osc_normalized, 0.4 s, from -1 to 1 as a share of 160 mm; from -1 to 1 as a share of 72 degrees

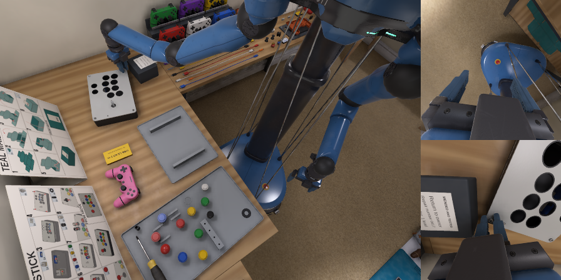R 101 -800 847, 0 0 -100, 98 -20 0, 15. L 180 216 710, 0 0 -100, 0 -100 0, 94. Base. Camera 709 -83 1734, -45 -15 -88, -45 89 8

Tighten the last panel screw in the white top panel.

[-0.002, 0.000, 0.005, -0.001, -0.004, -0.497, 1.00, 0.000, 0.000, 0.000, 0.000, 0.000, 0.000, -1.00, 0.000, 0.000, 0.000]
